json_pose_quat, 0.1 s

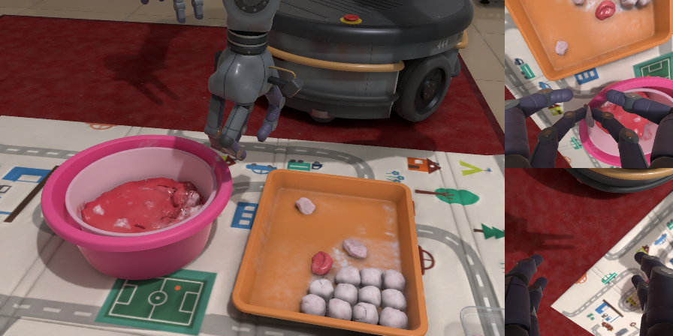R 477 -122 280, 0 0 -100, 0 100 0, 151, tips 22 -87 176, 22 87 176, -22 87 176, -22 -87 176. L 599 325 168, 1 -10 -100, 93 37 -2, 47, tips 22 34 156, 22 -33 155, -22 -11 176, -22 11 176. Camera 995 891 593, -49 -66 -56, -80 59 1
{"right": {"position": [0.477, -0.122, 0.280], "rotation": [0.000, 0.001, -1.000, 0.000], "gripper": 0.151, "thumb": [0.022, -0.087, 0.176], "index": [0.022, 0.087, 0.176], "middle": [-0.022, 0.087, 0.176], "ring": [-0.022, -0.087, 0.176]}, "left": {"position": [0.599, 0.325, 0.168], "rotation": [0.032, 0.559, 0.827, -0.036], "gripper": 0.047, "thumb": [0.022, 0.034, 0.156], "index": [0.022, -0.033, 0.155], "middle": [-0.022, -0.011, 0.176], "ring": [-0.022, 0.011, 0.176]}}

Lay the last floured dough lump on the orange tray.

{"right": {"rotation": [0.000, 0.000, -1.000, 0.000]}, "left": {"position": [0.558, 0.358, 0.153], "rotation": [0.020, 0.515, 0.856, -0.030], "index": [0.022, -0.033, 0.156], "middle": [-0.022, -0.007, 0.175], "ring": [-0.022, 0.008, 0.174]}}
